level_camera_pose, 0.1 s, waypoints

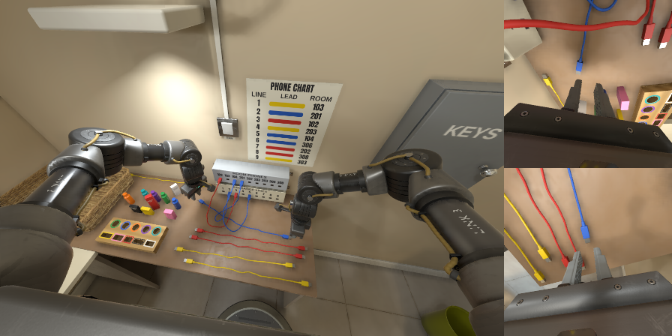R 177 699 303, 1 100 0, 26 0 97, 22. L -268 667 468, -18 98 12, -54 0 -84, 24. Base. Camera 1572, 0 72 70, 100 0 0
R544675326501600500526500597022 L433667367482598512446500416024 B500500500

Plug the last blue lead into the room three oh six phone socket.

R544676326500600500525500597022 L434675373482598512446500416024
